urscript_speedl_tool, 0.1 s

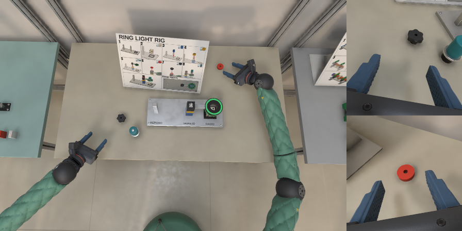R 308 1050 531, -59 53 61, 72 0 69, 62. L -350 1008 151, 37 55 75, 90 -1 -44, 70. Base. Camera 1106, 1 97 25, 100 -1 0

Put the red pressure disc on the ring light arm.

speedl(in_tool([-0.027, 0.005, 0.109, 0.00, 0.00, 0.00]), a=5) # right
rq_move(112) # right
speedl(in_tool([0.000, 0.000, 0.000, 0.00, 0.00, 0.00]), a=5) # left
rq_move(94) # left
set_base([0.000, 0.000, 0.00])
